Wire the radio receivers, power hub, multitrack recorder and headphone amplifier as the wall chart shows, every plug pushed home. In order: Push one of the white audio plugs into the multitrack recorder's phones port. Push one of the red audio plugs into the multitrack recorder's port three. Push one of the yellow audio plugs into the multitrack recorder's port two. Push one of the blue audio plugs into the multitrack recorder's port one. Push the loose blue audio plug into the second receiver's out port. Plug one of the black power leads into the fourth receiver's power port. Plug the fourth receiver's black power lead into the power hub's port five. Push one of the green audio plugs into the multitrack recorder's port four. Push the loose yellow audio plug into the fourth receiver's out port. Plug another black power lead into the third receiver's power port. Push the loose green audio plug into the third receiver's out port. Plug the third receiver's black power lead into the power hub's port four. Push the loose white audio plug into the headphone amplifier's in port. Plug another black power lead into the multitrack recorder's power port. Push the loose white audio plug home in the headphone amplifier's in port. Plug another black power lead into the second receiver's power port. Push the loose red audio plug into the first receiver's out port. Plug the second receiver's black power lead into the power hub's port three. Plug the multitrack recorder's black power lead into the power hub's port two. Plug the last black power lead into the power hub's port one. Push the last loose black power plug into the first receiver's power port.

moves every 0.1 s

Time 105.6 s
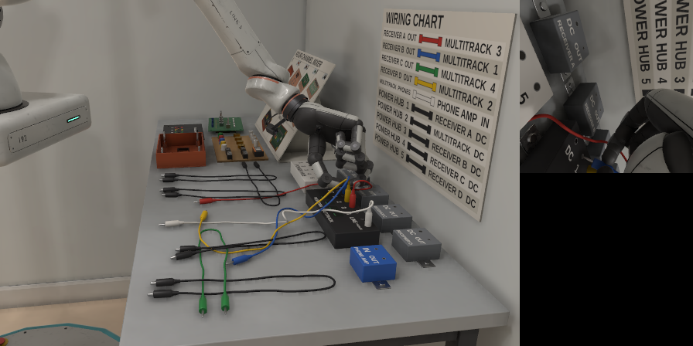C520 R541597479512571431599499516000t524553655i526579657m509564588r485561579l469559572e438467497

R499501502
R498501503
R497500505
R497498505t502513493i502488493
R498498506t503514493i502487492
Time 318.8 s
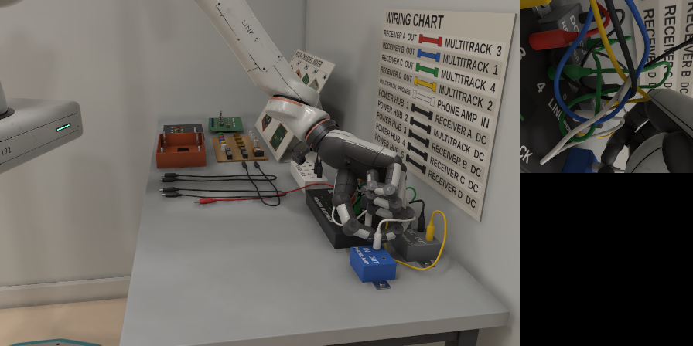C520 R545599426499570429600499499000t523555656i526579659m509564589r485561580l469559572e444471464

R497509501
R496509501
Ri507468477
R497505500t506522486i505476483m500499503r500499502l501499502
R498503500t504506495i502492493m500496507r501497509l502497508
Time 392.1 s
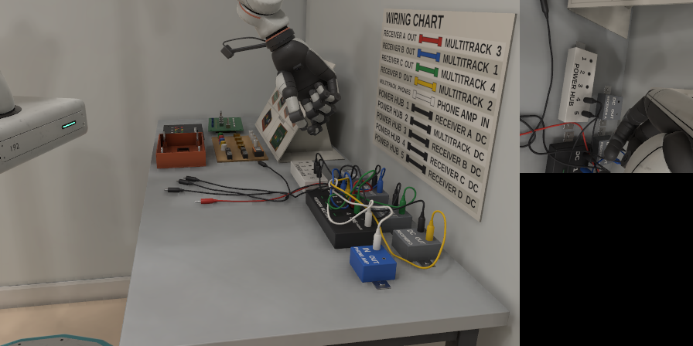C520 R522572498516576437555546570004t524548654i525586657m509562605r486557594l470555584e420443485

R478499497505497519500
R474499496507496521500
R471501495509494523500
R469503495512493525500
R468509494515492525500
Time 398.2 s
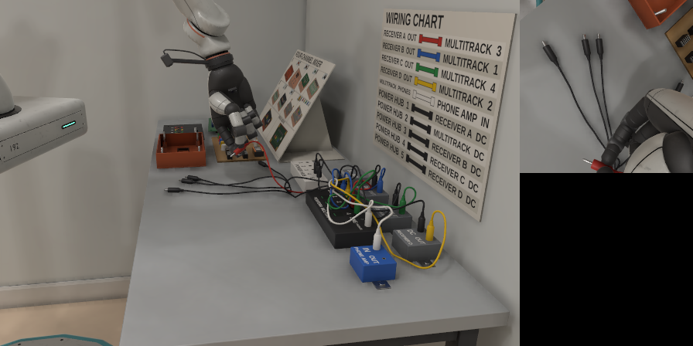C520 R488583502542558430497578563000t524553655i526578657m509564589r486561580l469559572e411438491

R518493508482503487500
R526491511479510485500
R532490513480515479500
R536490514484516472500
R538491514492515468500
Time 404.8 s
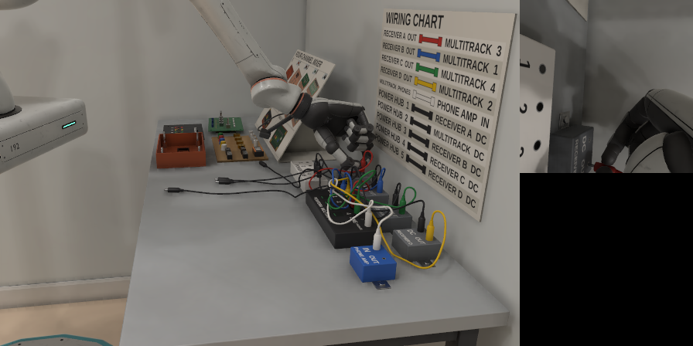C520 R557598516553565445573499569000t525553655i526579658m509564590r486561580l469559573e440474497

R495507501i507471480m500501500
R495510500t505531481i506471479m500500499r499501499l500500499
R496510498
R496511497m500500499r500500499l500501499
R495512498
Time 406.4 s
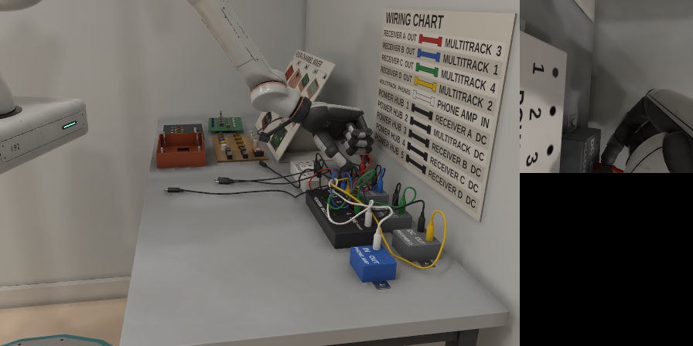C520 R557601516552565445573500569000t524554655i526579659m509564589r486561579l468560572e440476498

hold
R498501500
R497506499
R497507499
hold
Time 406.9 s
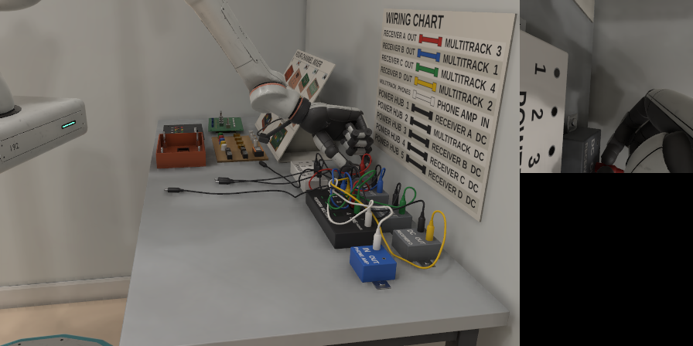C520 R557601516553565445573499569000t524554655i526579659m509564589r486561579l468560572e440476498

R498505499t504523486i505477483m500500503r500499502l501499502
R499503500t502507495i502492493m500499505r500499506l502497507
R499502500t501496499i500504498m499498513r500495510l502495509
Rt500494499i499506498m500499507r500497511l501498509
R497497501t501494500i499507499m500500504l500499505
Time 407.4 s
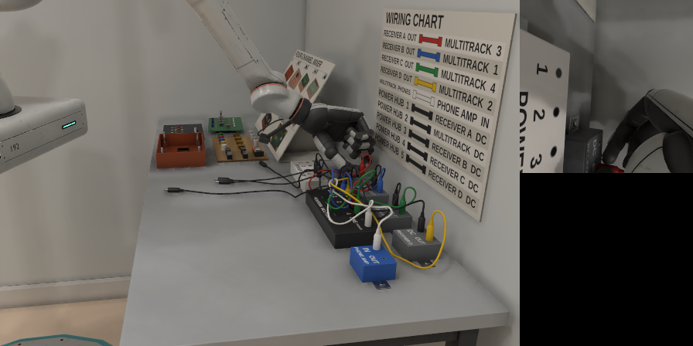C520 R557602516552565445573499569000t524553654i526580656m509562598r486557588l470555580e440477498

R495488502t500496501i499504500m500500503r500500503
R490477504t500499501i500501501m500500503r500500502l501500502
R485468506m500500503
R480459507t500501500i500499500m500500503
R476457506499501501500
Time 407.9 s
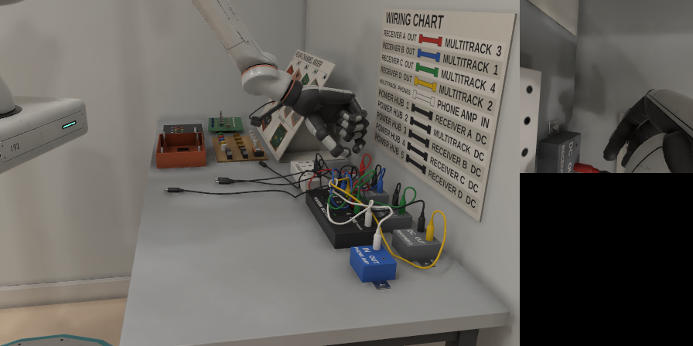C520 R551589519553565446572499569005t524548655i525586657m509562603r486557594l470555585e434465498

R475462504498503503500m500500503
R477471503498506505500
R481481503497509507500
R485487503495510509500
R486491504495510512500
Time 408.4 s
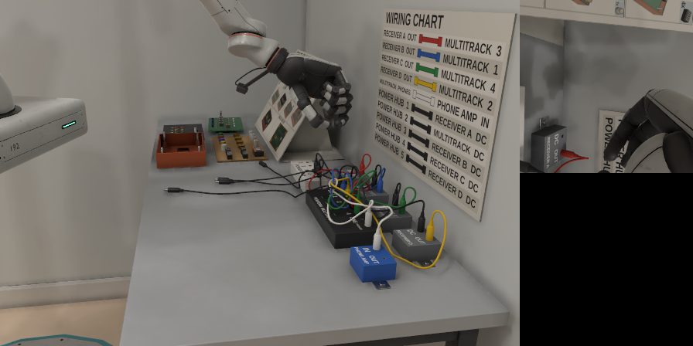C520 R540575521541567438579509561004t524548655i525586657m509562606r486557594l470555585e425454499

R486492504496510513500
R485492504497511515500
R485493504498511518500
R484494504500510521500
R482494504503510523500
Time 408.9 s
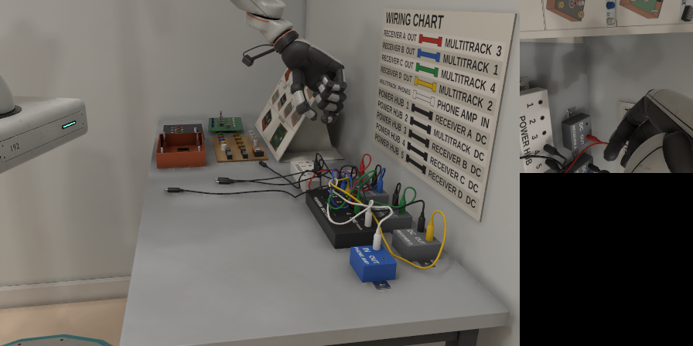C520 R531572523508570429582536545004t524548655i525586657m509562606r486557594l470555585e426458502

R481495504506509525500
R481495504510508527500
R481496504514507526500
R481497503518506523500
R480499503522505520500
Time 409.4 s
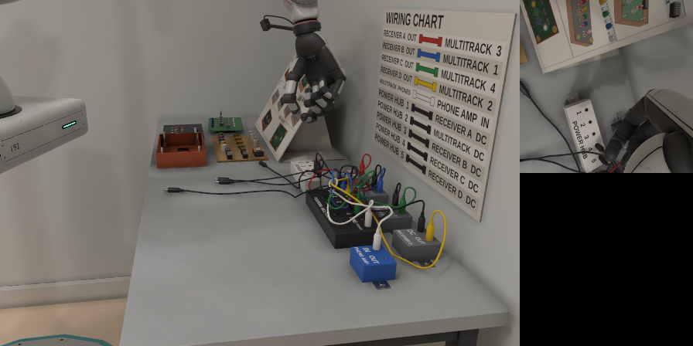C520 R518571526466577446565561545004t524548655i525586657m509562606r486557594l470555585e434466498

R480501503525505517500
R480503504527506512500
R481506505528507508500
R483508506527508502500
R484511506526510497500
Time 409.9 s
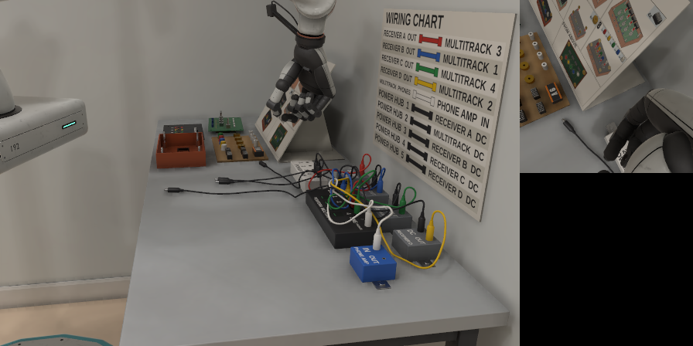C520 R507574532448584488559546567004t524548655i525586657m509562606r486557594l470555585e436460486

R486512506522511494500
R489513505518511492500
R491513506515511491500
R492513505512511490500
R494513505509511490500
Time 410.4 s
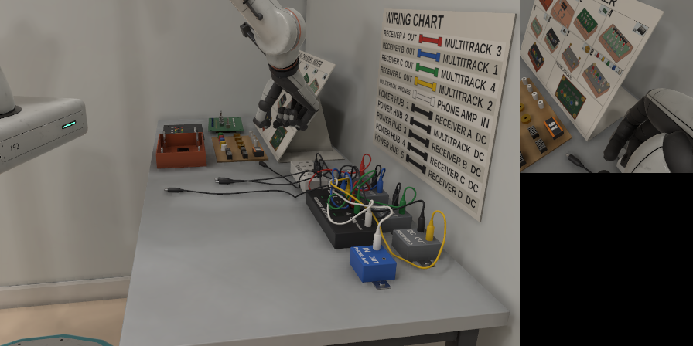C520 R502582538462589525575515564004t524548655i525586657m509562606r486557594l470555585e430451479

R496514504506511490500
R498514504504511491500
R499513504503510491500
R501513504502510492500
R502514504501510492500
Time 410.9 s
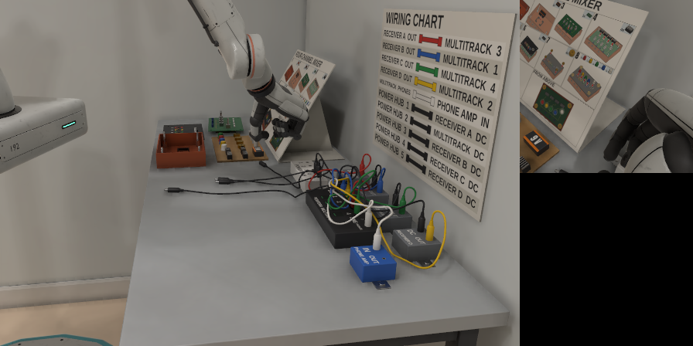C520 R503589542482591537587497549004t524548655i525586657m509562606r486557594l470555585e429450481

R502515505499510493500
R501518507498509494500
R499522509498507495500
R496526511499504497500
R495525511
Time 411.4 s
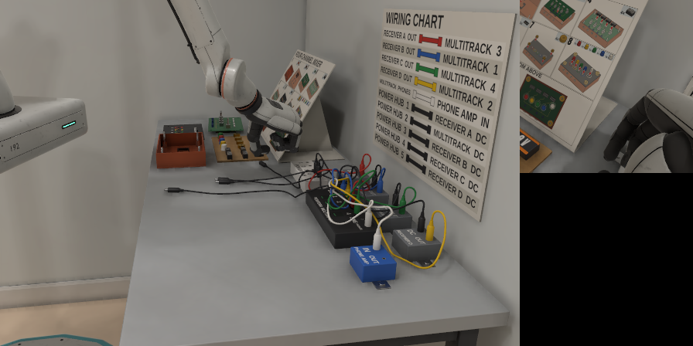C520 R504600547495593536592490537004t524548655i525586657m509562606r486557594l470555585e431455488

R496516507
hold
hold
hold
R497500502501501499500
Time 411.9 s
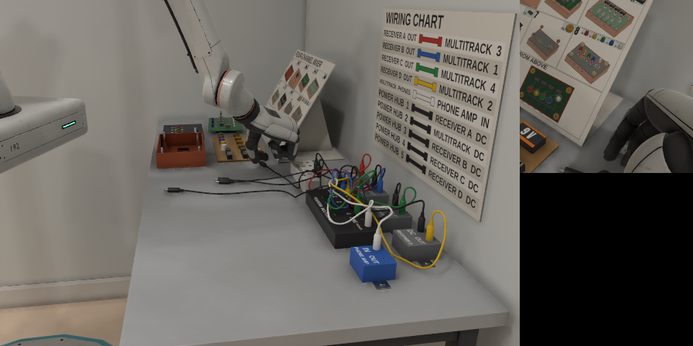C520 R503605548496593536592490537004t524548655i525586657m509562606r486557594l470555585e433458490

R495501506
R491504510503503499500
R489507513505505498500
R489513511505504498500
R492516508504503499500
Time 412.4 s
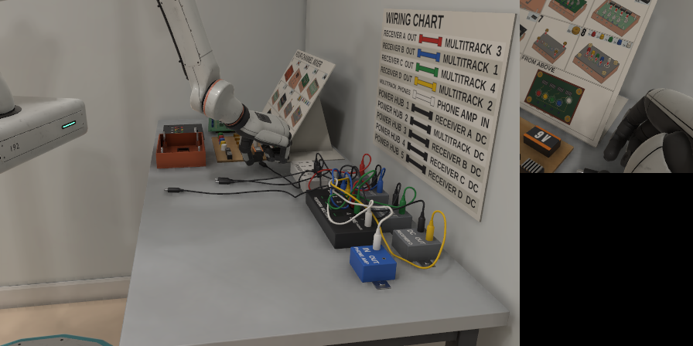C520 R500607554500591541594486531004t524548655i525586657m509562606r486557594l470555585e433461495

R496512504
R498507502
R498503500
hold
Rt499503501i500495500
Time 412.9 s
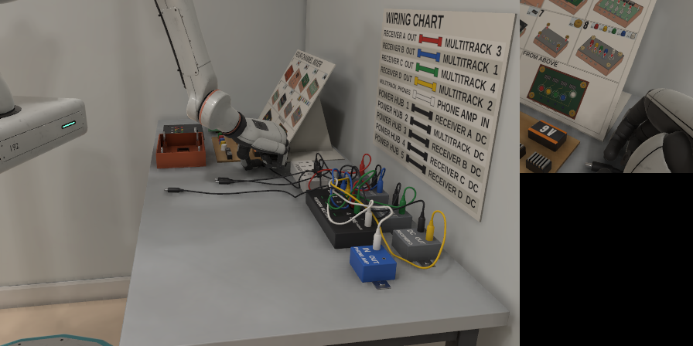C520 R499612555501590544594484529003t525550653i525586657m509562606r486557594l470555585e434464497

hold
Ri500495500
Rt499502501i501495500
Ri501495500
Rt499499500i500499499m499500499r500500499l500500499
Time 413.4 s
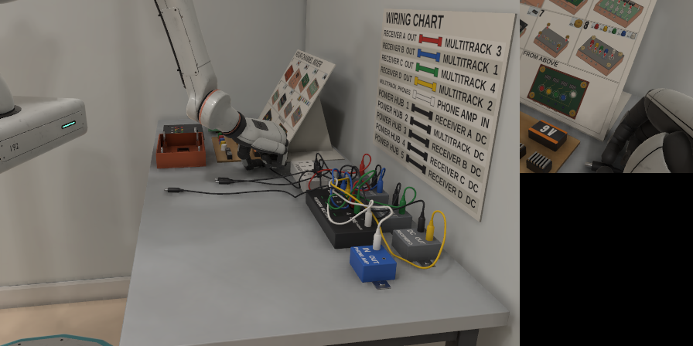C520 R499612555501590544594484529000t525553654i526579658m509562606r486557594l470555585e434464497

Rt500501499i501498498m500500496r500500496l500500497
Ri500498498m500499495l501500496
R499499499t500503500i501496499m500500495r500500496l501501496
R499496499i500496499m500500495r500500496l501501496
R499491500i500497499m500500495r500500496
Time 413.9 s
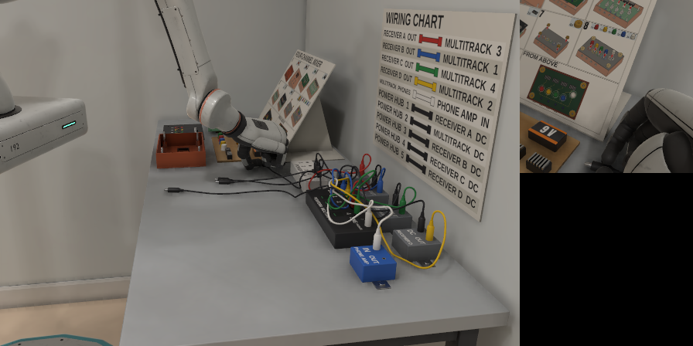C520 R499611555501590543594485529000t525552655i526579657m509562598r486557588l470556579e434464497

R498487500t500502499i500499499m500500496r500501496l500501497
R498488499
Rr500502499
hold
hold
hold
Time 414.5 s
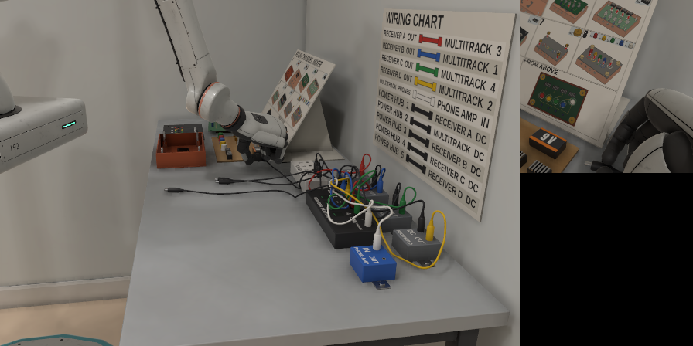C520 R499608556501590543594484529000t525552654i526579657m509562596r486558585l470557577e432461496

R499494500t500504498i500497499
R500488499i500496498m500501497r499501497l500501498
R500480495t500505497m500501496r499501496l500501497
R500474491i501495498l500501497
R501473487503496502500m500501497r500501497l500501498
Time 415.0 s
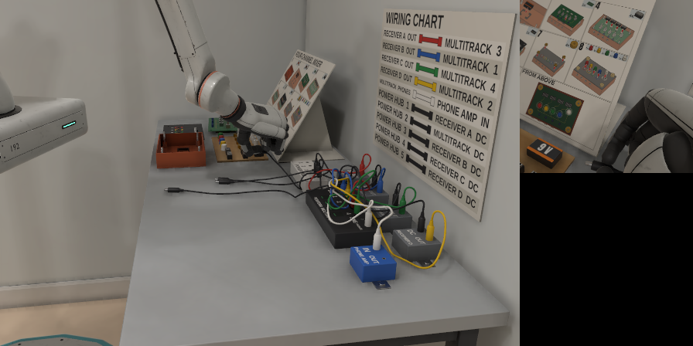C520 R499600554502590544594484529000t525553654i526579657m509563592r486559582l469558574e429455493

R502478484505493504500t501506497i501494497r500502498l500501498
R504486484506490506500t501508497i501493497m500501498r500502498
R504490488507489507500t501510496i501492496
R504493489506488508500t501511495i502491495
R504493490505488509500t501511494i502489494
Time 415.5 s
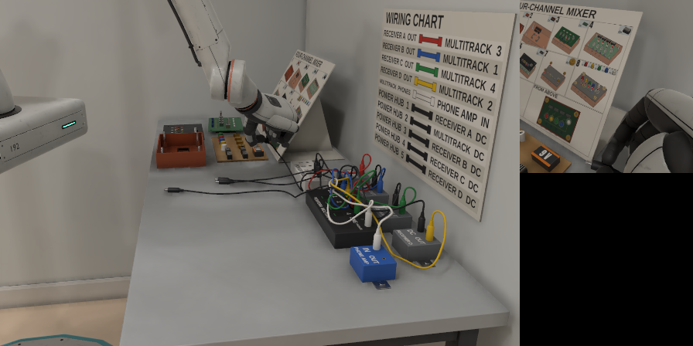C520 R500592548485584551589490544000t525553655i526579657m509564589r486561580l469560572e432454482

R504493490503488510500
R504493491502487511500
R505493491501487513500
R506493491498486514500
R506493492495486514500
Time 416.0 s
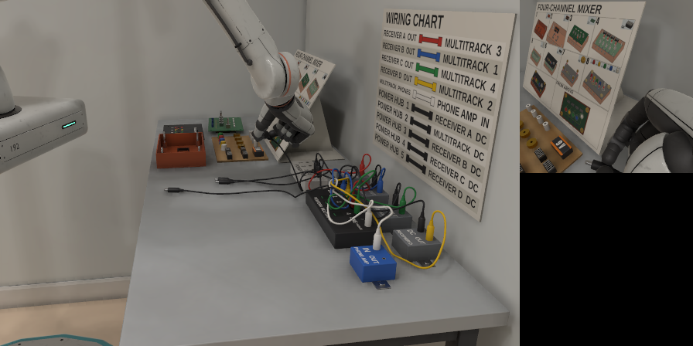C520 R501588543455577546577507564000t525553654i526579657m509564589r486561580l469560572e439462477

R506493493492486514500
R506492493489486515500
R507492493484487514500
R507493494481488511500
R507493496479490509500
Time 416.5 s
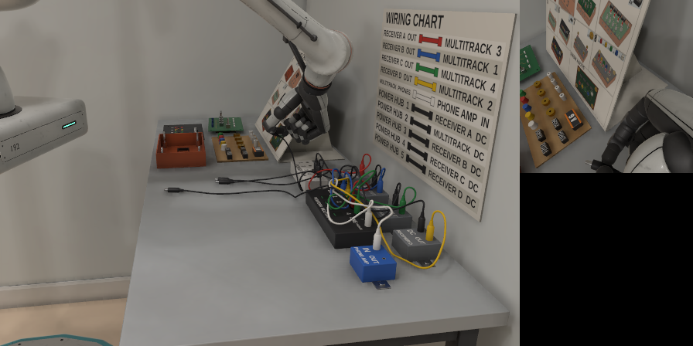C520 R504584538429569514554541574000t525553654i526579657m509564589r486561580l469560572e446477481

R506494496478491507500
R506495497477493503500
R506496497477494500500
R506495498477495498500
R507496499473496493500
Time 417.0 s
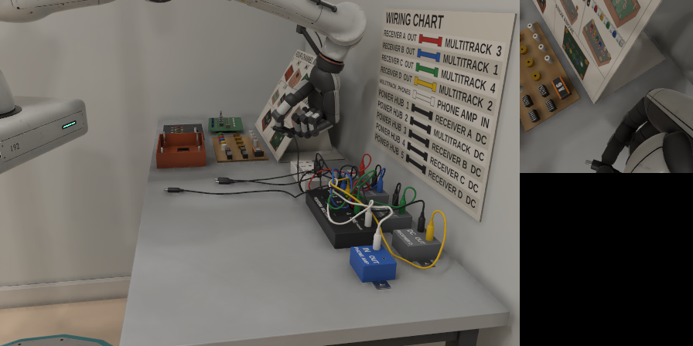C520 R508581534426564479545570555000t525553654i526579657m509564589r486561580l469560572e448495492

R507496499470497488500
R506497499472498484500
R506498498475498482500
R506498498479498480500
R506499498483498478500
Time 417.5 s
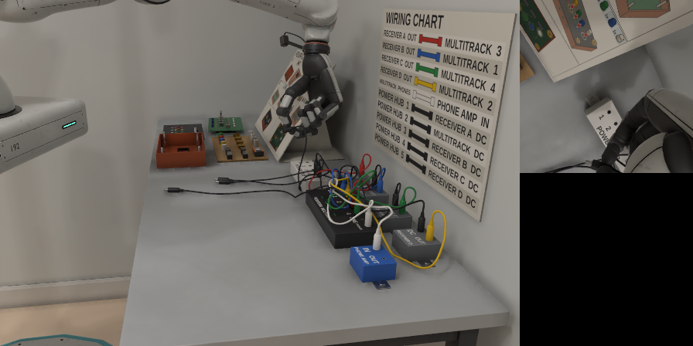C520 R514581532445564446566573519000t525553654i526579657m509564589r486561580l469560572e441492506

R506499497485498477500
R506500497487498474500
R505502497490497472500
R504502496493496472500
R504502494495496473500
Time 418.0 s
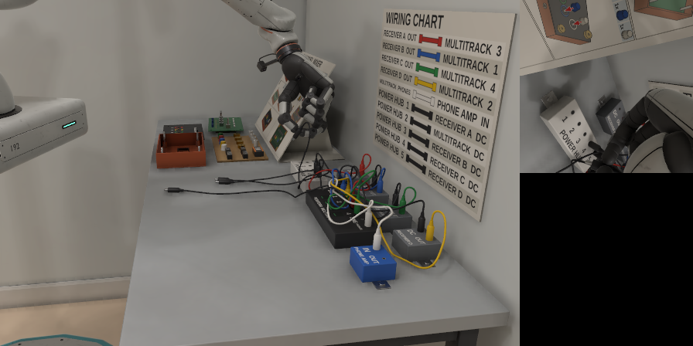C520 R520582529479569431592537509000t525553654i526579657m509564589r486561580l469560572e431473511

R505503493497495473500
R506506493499494474500
R510512491500495481500
R513517490500496489500
R512522491
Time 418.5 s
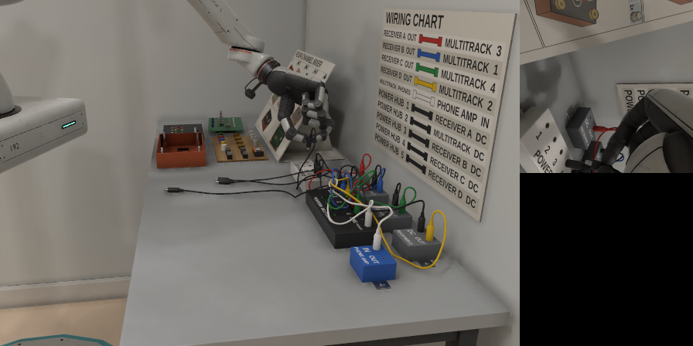C520 R527587524510570429599501515000t525553654i526579657m509564589r486561580l469560572e427468512

R509521495500499498500
R505516497i502491496
R501508498i502490495
R500502499
Rt501508496i501493497m500500499
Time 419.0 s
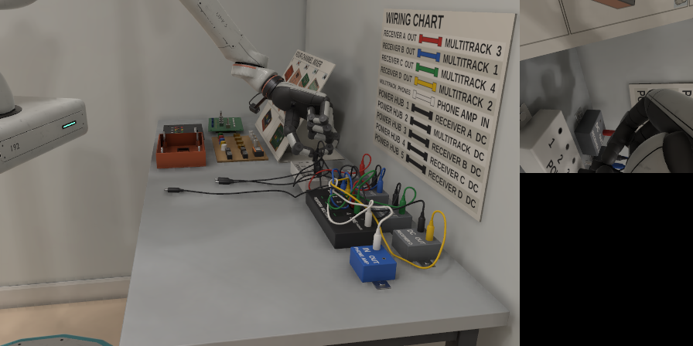C520 R530594523512570429599499516000t525553654i526579657m509564589r486561580l469560572e430474513

Rt500505497i500496498
hold
R498499500t501507496i501495497
R496501502498500499500i501494497
R495504504497500498500
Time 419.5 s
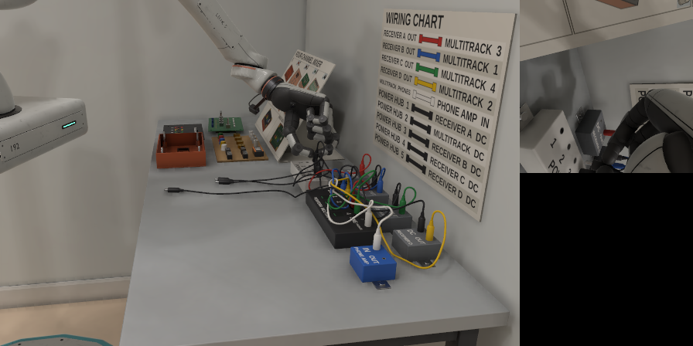C520 R530594523512570429599499516000t525553654i526579657m509564588r486561580l469560572e430475514

R496505503
R498503500
R499503499
R499504499
R500503498
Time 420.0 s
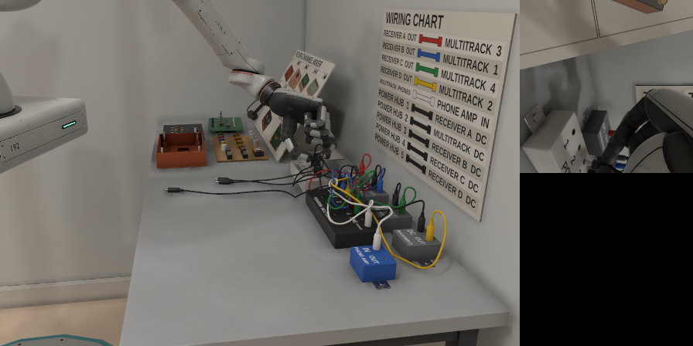C520 R529597524513568428599498516000t525553654i526579657m509564588r486561580l469560572e430477515

R501500497
R501499497
R500500497
R498500499
R497500501
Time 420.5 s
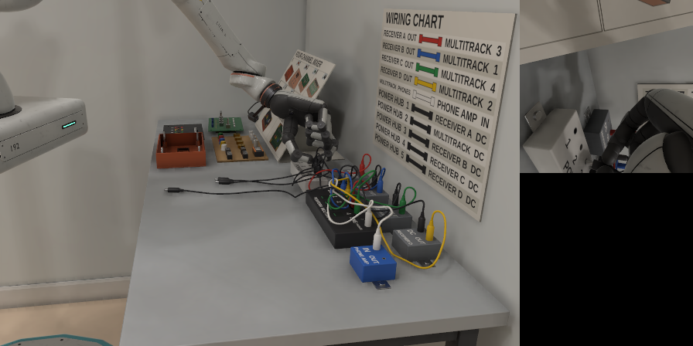C520 R530598523513568428599498516000t525553654i526579657m509564588r486561580l469560572e431478515

hold
Rt501508496i501493497
Rt501510495i501492496
R498499500t501511494i502490495
Rt502514493i503488494
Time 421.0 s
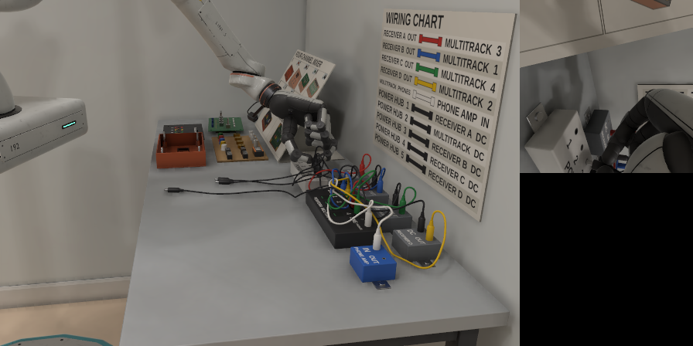C520 R529598523513568428599498516000t525553654i526579657m509564588r486561580l469560572e431478515

R498500502499500500500t502515492i503486493
R497500504
R496501505498499500500
R496502505497499500500
R496503503
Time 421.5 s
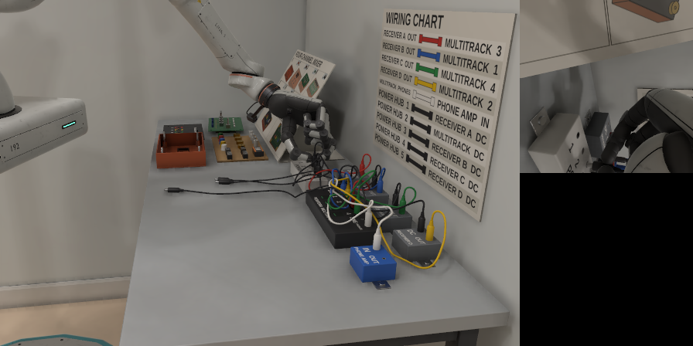C520 R529598525514566426599498517000t524554654i527580658m509564588r486561580l469560572e430480517

hold
hold
hold
R497503498
R497504498t505521488i503478486m500500501l501500501
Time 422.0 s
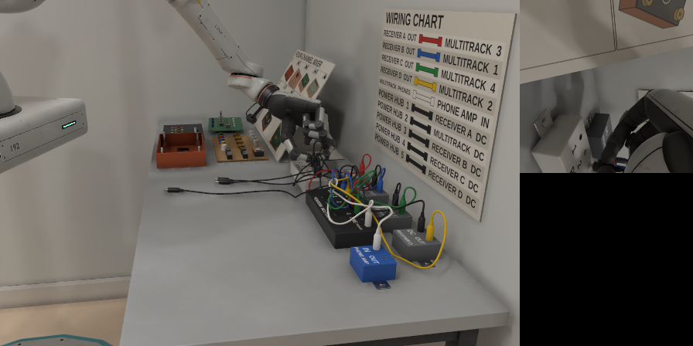C520 R529598526514565426599498517000t524554654i527580658m509564588r486561580l469560572e430480517

R497505498t506528483i505472481
R497507498i505471479l501500500
R495509497t507529482i505470479
R495510496
R495510497
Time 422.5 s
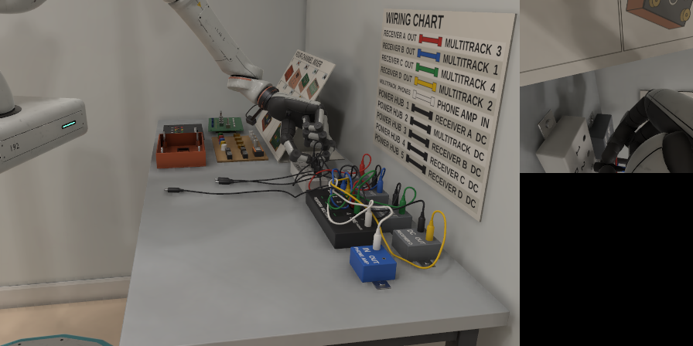C520 R529599526515565426598497517000t522555654i526580658m509564589r486561580l469560572e430481517

R495511497t507528483i507469478
hold
hold
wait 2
R497503497
R498499497
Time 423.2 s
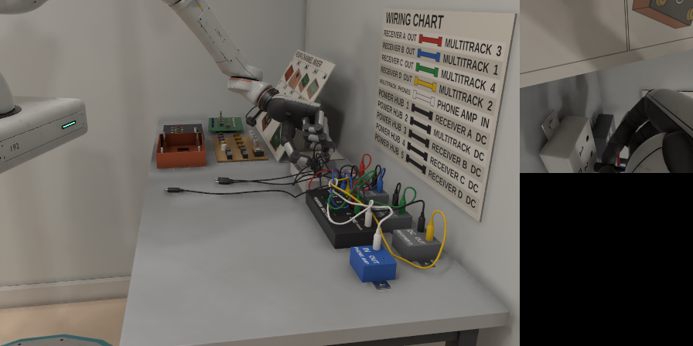C520 R529600526514565426599498517000t522555654i525580659m509564589r486561580l469560572e430482517

R499497497
R499496498
hold
R499496499
hold
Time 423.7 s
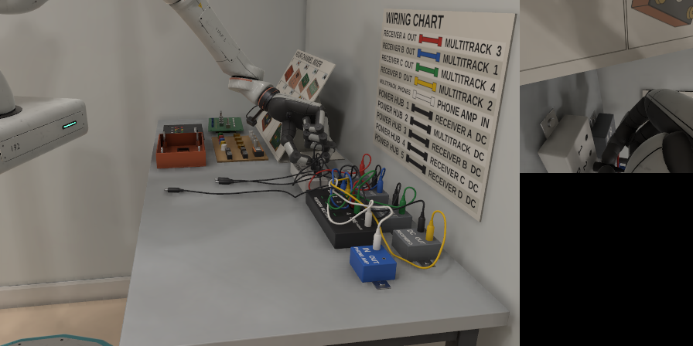C520 R529600526514565425599498517000t523555654i526580659m509564589r486561580l469560572e430481517

hold
R497502499
R496507499
hold
Rt504522487i505476484
R497505498t502508497i502491496
R498503499t500499500i500501500
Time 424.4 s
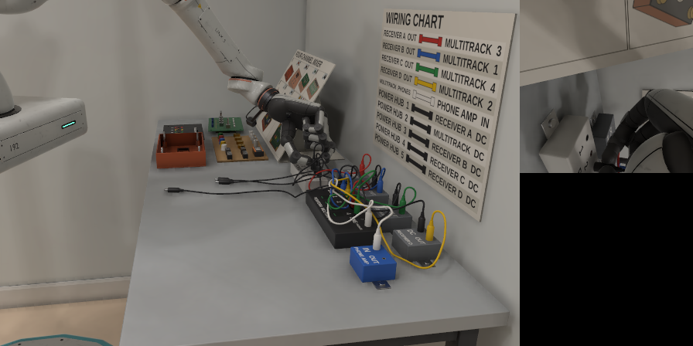C520 R529600526514565426599497517000t522555654i526580659m509564589r486561580l469560572e431482517

R499502499t500498500
R499501499t501497500i499502500
R498495500t500497500i499503500
R497488502t500495500i499507499m500499502r500499502l500499502
R494477506500500501500t501496500i500505498m500499508r500500505l500499504
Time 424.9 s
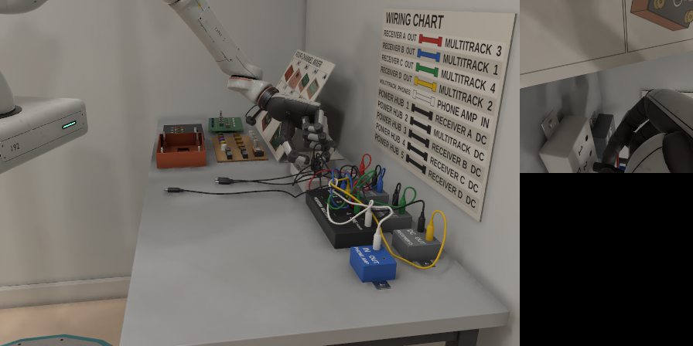C520 R528599527514565425599498517002t522551654i525584658m509564590r486561580l469559573e430481517

R491467508500499504500i500502499m500497511r500499506l501496507
R485457507501497511500i500499499m500498510r500495506l502496506
R477454501503494518500i500498500m500500503r500496506l501498506
R470458493506492523500m500500503r500499506l500500505
R465466486508490526500t501500501m500500503r500501505
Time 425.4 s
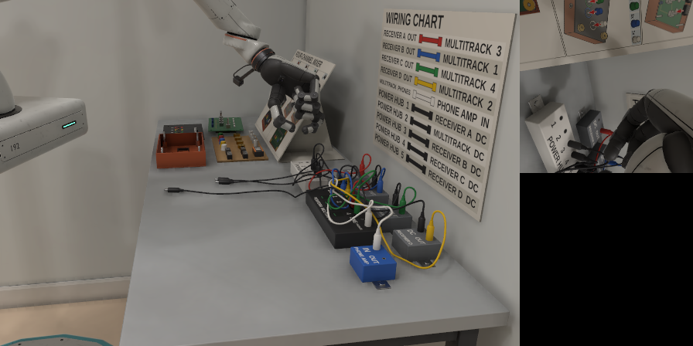C520 R518579528505570429594521527004t524548654i525586657m509562601r486557590l470555582e422459510

R463478484510490526500m499500503r500500503l500500502
R463487484511490525500t501500500m499501503r500500502l501500501
R465492484513489524500
R468495485514489522500
R471497486515490519500
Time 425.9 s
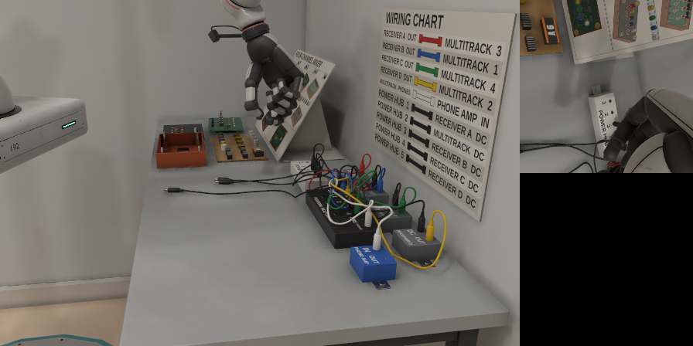C520 R498572521486581443569549553004t525548654i525586657m509561605r486557594l470555584e415442493

R472499487515491517500
R473501487515491516500
R473503487516491515500
R473506487517490514500
R473510486518490513500
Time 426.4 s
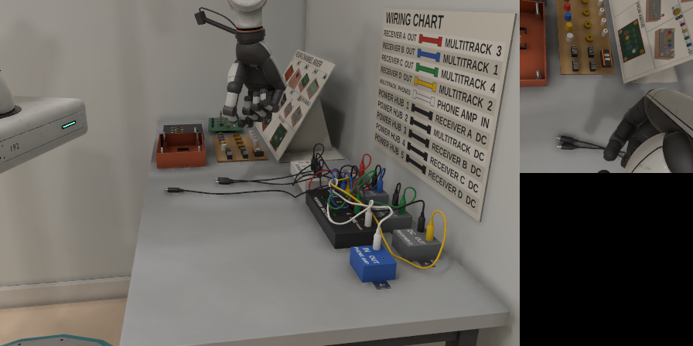C520 R482574516473588462541546578004t525548654i525586657m509562605r486557594l470555584e414438482

R472515486519491513500
R472520485520490512500
R472527486520490509500
R471534486521490508500
R472537487519491507500i501499499
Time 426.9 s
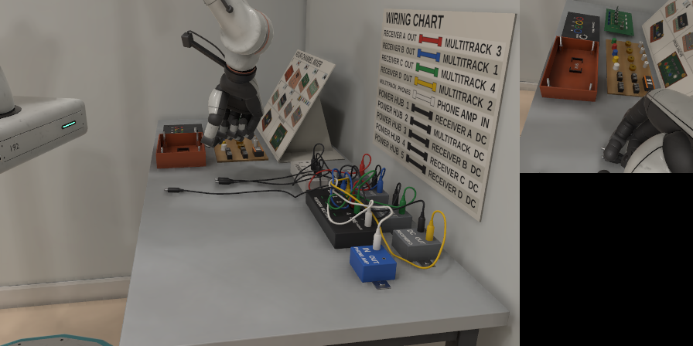C520 R467587511462592488517520597004t525548654i525586657m509562605r486557594l470555584e424444474

R473539489517492505500
R477534493513495503500
R481527496508497501500i499500500
R488517498504499500500
R492509499
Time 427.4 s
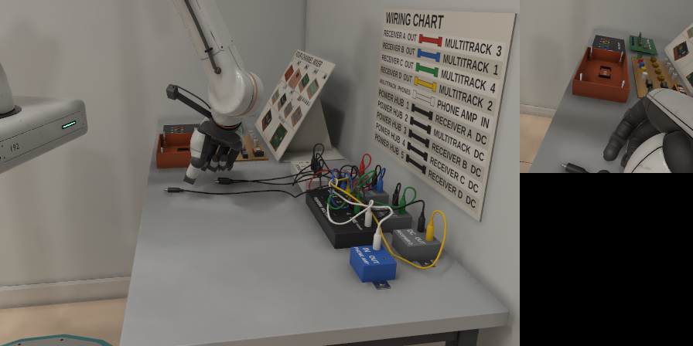C520 R456602509458591503507500600004t525548654i526585656m508562605r486557594l470555584e436456469

R496503499
hold
hold
R496500500
R493502500500499500500i501499500
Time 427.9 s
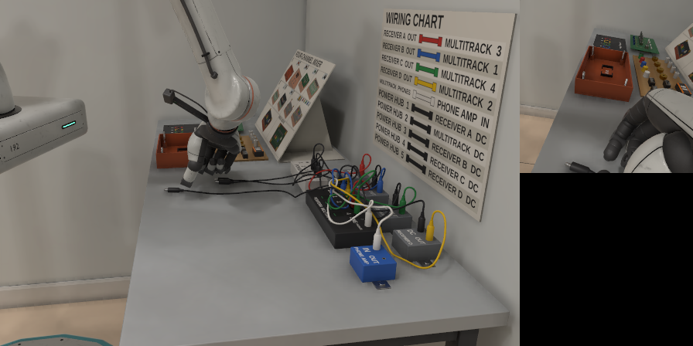C520 R454604509458591503507500600004t525548654i525586657m508562605r486557594l470555584e436456469

R488504501
R484507501500499500500
R484510501500499501500i499500500
R488513500
R493511499500499500500
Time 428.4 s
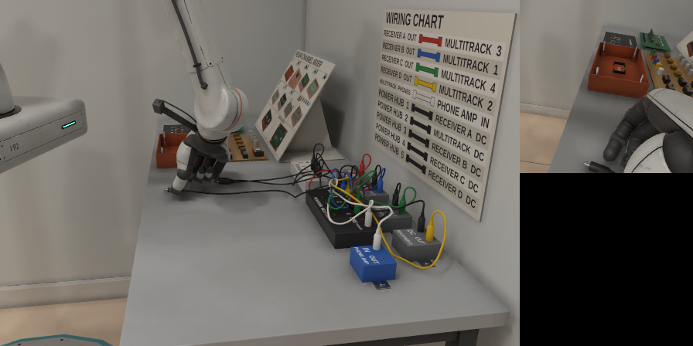C520 R447610509457590502505500600004t525548654i525585657m508562605r486557594l470555584e438458470

R496506499
R498502500
hold
hold
Rt500502500i500497500
Rt500505500i501495500
